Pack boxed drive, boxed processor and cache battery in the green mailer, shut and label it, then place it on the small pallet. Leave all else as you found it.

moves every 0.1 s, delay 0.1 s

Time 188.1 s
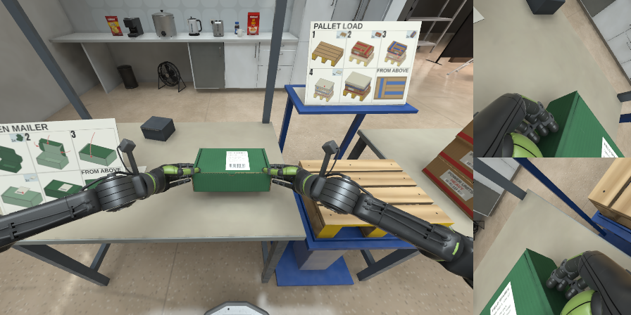C544 R527602346413525542549554568043t516523624i521578626m504584626r487578621l472575609e619590269 L466603347586526543550446432045t515483624i521425625m503421626r488424622l473422610e377573264 E500543

Lm501518496 B499493500
Lm501518497 B497482500
Rr501499500 Lt499497500 B494469500
L515494497m502517497 B492458500
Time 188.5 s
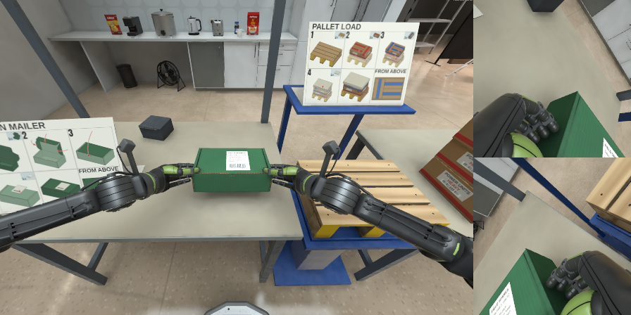C544 R528602346413526542549554568043t516524623i521578625m504584626r487579621l472575609e622590268 L467603347587525543550446432045t516484625i521425625m503424625r488424622l473422610e379573264 E500543

Lt499496500 B491449501
Rr500499500 Lt499495500 B490444501
B490441501
Lt498494499 B490441501
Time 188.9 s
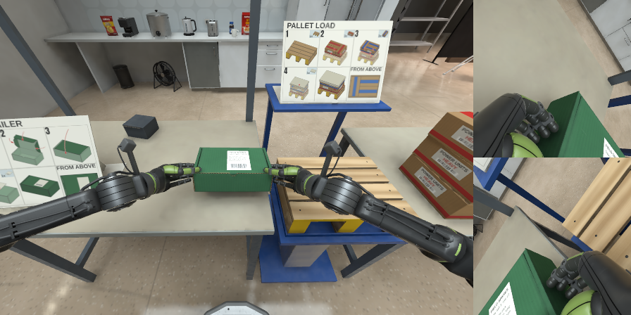C544 R527602346413525543549554568043t516524623i521579625m504584626r488579621l472575609e619590269 L466603347586526543550446432044t516484625i521425625m505424625r488424622l473422610e377573265 E500543

Lt497494499m500517496 B490443501
Lt497494499 B491449501
Lt497494499 B492457500
B494467500
